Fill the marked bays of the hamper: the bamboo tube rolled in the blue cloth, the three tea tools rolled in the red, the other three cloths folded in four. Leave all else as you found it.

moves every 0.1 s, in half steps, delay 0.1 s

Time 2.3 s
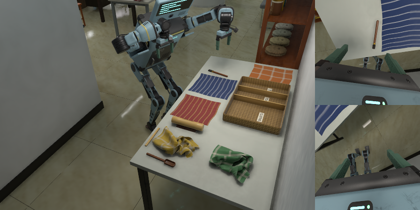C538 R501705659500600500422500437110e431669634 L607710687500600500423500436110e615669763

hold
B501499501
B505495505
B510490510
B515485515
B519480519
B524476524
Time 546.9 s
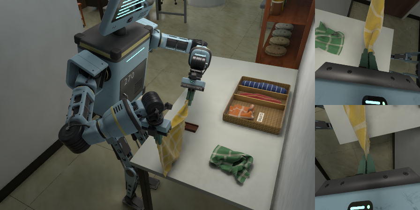C538 R490698438504600508589500454002e416664418 L526702505472579446411500546002e551674610

R495516493 L499526496
L499516498
hold
hold
R502502499 L502502499
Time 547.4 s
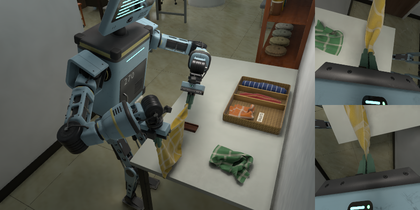C538 R490700437504600508589500454002e414664418 L526706505472579446411500546002e551676610

R506516498497500499500 L506516498499498498500
R511530496497500497500 L510530494499498496500
R516534492497502497500 L516534492499498496500
R519530488497502497500 L520530490500496496500
R523528487494500496500 L522528489500496496500
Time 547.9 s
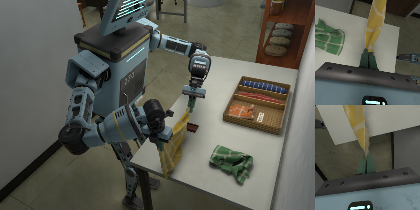C538 R493707436506600505589497454002e415667419 L529712503475580445410503544002e550678610

R525526488494500496500 L525524486499496496500e499500492
R529524487496500495500 L527524485499498496500
R528522485497500497500 L529522487500498496500
R528524485495500498500 L529524487500496496500
R528524485494500496500 L529522487499496496500
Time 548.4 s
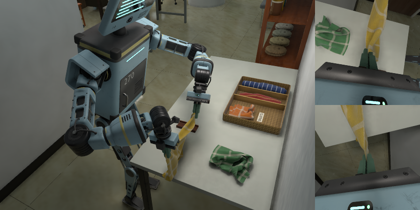C538 R500714432509600501589493454002e420670420 L536719499480580444409506542002e549679607

R527524485 L527524485499496496500
R527524485497502497500 L527526485500496496500
R525526488494502496500 L527526487500498496500
R525528488494500496500 L525526488499498496500
R524528489494500496500 L524528489499496496500
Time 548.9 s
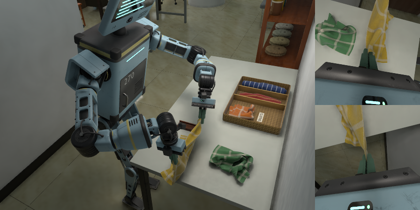C538 R507721428512599497588488454002e425673421 L543726496483580443409510540002e548682604

R522526489 L522528489500496494500
R521528488497500497500 L522530489
R521530488496500495500 L521530488499498496500
R522532489494500496500 L520532490499496496500
R520532490495502498500 L519534493500496496500
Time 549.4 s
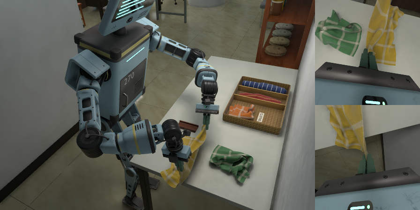C538 R513728425515599493588484455002e428677423 L549734493488581442408513537002e546685601

R514534492 L514534492
R507534495499500498500e503506503 L507534495
R496534501 L496534501
R488530507 L488532507
R488520507 L490520506
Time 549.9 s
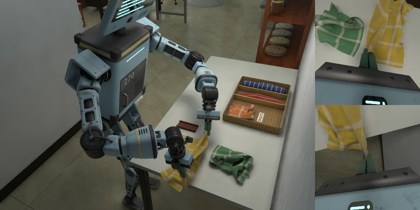C538 R514737425516598492587482455002e428679424 L550743492490581442408514537002e544689600

R494508502
hold
hold
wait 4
R498490501 L496490501
R494480502 L493480505499502503500
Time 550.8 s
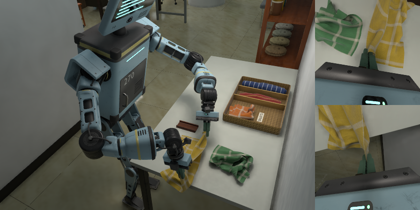C538 R513738425516598492587482455002e428679424 L549744493490581442408514537002e544689601

R491472504503500501500 L493474505
R491474505 L491474505501502502500
R491472505503500501500 L491472504501502502500
R490472506 L491470504501502504500e508482505
R487470505503500501500 L490468506e509480507
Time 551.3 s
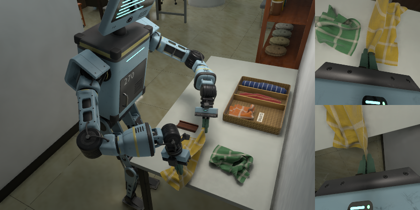C538 R511731426515599494588484454002e426677422 L547737494487581442408512538002e546686602

R486468508 L486466508501502502500e508484510
R484466508 L484466508499502503500e508488510
R482464509503500501500 L484464508500502504500
R482462509 L480462510
R480460510503500501500 L478458511501502502500
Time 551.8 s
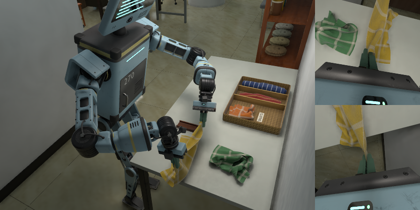C538 R506722429514599496588485454002e422673421 L543727496484580443409510540002e548682605

R477460513 L476458511501502502500
R473460513502500499500 L475458512
R471460513503500501500 L473460513501502504500
R472460515503500501500 L471458513
R470462516503500501500 L470460516500502504500
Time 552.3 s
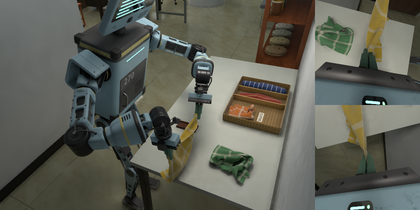C538 R500711432514599497588486454002e417668419 L536716499481580444409508541002e550678608

R468462517503500501500 L468462517
R466464517503500501500 L468462517501502502500
R466466517503500501500 L465464516501502502500
R466470517 L465468516501502504500
R466474517503500501500 L466474517
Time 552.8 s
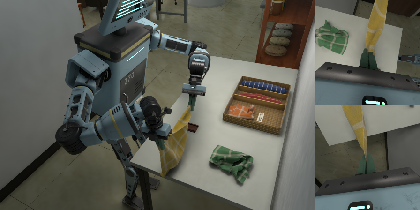C538 R491702437514599499588488454002e410664418 L527706504479580444410506542002e551675610

R468476517503500501500 L466474517499502503500e504486509
R468480517503500501500 L468478517499502503500e504486509
R468482517 L468480517501502504500
R470486516503500501500 L468486517501502504500
R471488513 L471488513
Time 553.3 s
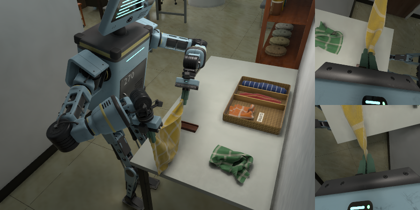C538 R482696441513599501588489454002e404660418 L519700508476580445410503544002e552672612

R473490515503500501500 L473490513499502503500
R475492514503500501500 L475492514501502504500
R475496514 L475494514501502504500
R476498511503500501500 L476496511501502502500
R478498511 L478498511501502502500
